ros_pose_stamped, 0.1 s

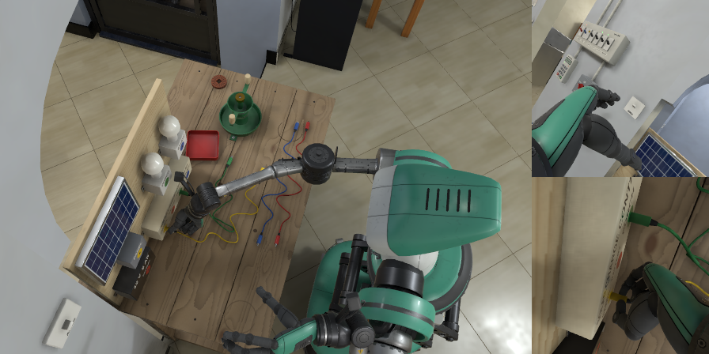R 742 118 62, 50 74 -46, 0 -53 -85, 0, tips 16 37 105, 18 58 108, 7 45 63, -10 43 56, -22 42 51. L 425 349 505, 96 -24 -12, -27 -90 -33, 96, tips 15 12 123, 21 -106 124, 4 -106 125, -13 -107 122, -28 -104 102. Base. Camera 382 490 1423, 9 -42 -90, -96 -28 4
right_pose: {position: {x: 0.7417, y: 0.1180, z: 0.0616}, orientation: {x: -0.844, y: 0.127, z: -0.225, w: 0.470}}
right_gripper: {position: 0.0000}
right_thumb: {thumb_x: 0.0162, thumb_y: 0.0371, thumb_z: 0.1051}
right_index: {index_x: 0.0182, index_y: 0.0585, index_z: 0.1085}
right_middle: {middle_x: 0.0066, middle_y: 0.0451, middle_z: 0.0631}
right_ring: {ring_x: -0.0102, ring_y: 0.0432, ring_z: 0.0561}
right_little: {little_x: -0.0219, little_y: 0.0421, little_z: 0.0513}
left_pose: {position: {x: 0.4252, y: 0.3492, z: 0.5050}, orientation: {x: -0.717, y: 0.217, z: -0.662, w: 0.032}}
left_gripper: {position: 0.0960}
left_thumb: {thumb_x: 0.0150, thumb_y: 0.0120, thumb_z: 0.1231}
left_index: {index_x: 0.0211, index_y: -0.1056, index_z: 0.1242}
left_middle: {middle_x: 0.0040, middle_y: -0.1062, middle_z: 0.1253}
left_ring: {ring_x: -0.0126, ring_y: -0.1069, ring_z: 0.1215}
left_little: {little_x: -0.0281, little_y: -0.1044, little_z: 0.1022}
base: {forward: 0.0000, left: 0.0000, turn_left: 0.000}

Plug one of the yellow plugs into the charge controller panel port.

right_pose: {position: {x: 0.7517, y: 0.1150, z: 0.0617}, orientation: {x: -0.843, y: 0.127, z: -0.229, w: 0.470}}
right_thumb: {thumb_x: 0.0218, thumb_y: 0.0619, thumb_z: 0.0864}
right_index: {index_x: 0.0253, index_y: 0.0295, index_z: 0.0843}
right_middle: {middle_x: 0.0066, middle_y: 0.0452, middle_z: 0.0633}
right_ring: {ring_x: -0.0103, ring_y: 0.0433, ring_z: 0.0557}
right_little: {little_x: -0.0215, little_y: 0.0422, little_z: 0.0514}
left_pose: {position: {x: 0.4293, y: 0.3492, z: 0.5033}, orientation: {x: -0.718, y: 0.217, z: -0.661, w: 0.031}}
base: {forward: 0.0001, left: 0.0000, turn_left: 0.000}
